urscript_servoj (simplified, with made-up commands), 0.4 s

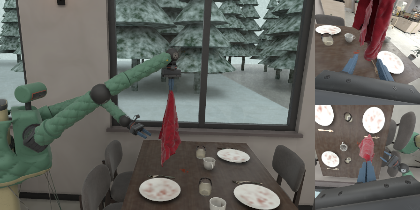R joints 138 36 -128 40 119 -114 -76, 855 -596 596, 0 0 -100, -96 29 1, 2. L joints 107 1 -103 91 39 -26 75, 768 -439 238, 46 -80 -37, -87 -50 0, 55. Torso joints 477. Camera -31 -1874 843, 51 83 -23, 85 -52 1
right: servoj([2.4000, 0.6325, -2.2284, 0.7043, 2.0694, -1.9866, -1.3184])
right: rq_move(251)
left: servoj([1.8600, 0.0229, -1.8021, 1.5918, 0.6818, -0.4621, 1.3130])
left: rq_move(129)
set_torso([0.477])

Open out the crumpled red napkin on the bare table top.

right: servoj([2.3996, 0.6325, -2.2285, 0.7033, 2.0693, -1.9867, -1.3188])
right: rq_move(248)
left: servoj([1.8602, 0.0004, -1.8080, 1.5558, 0.6970, -0.4475, 1.3022])
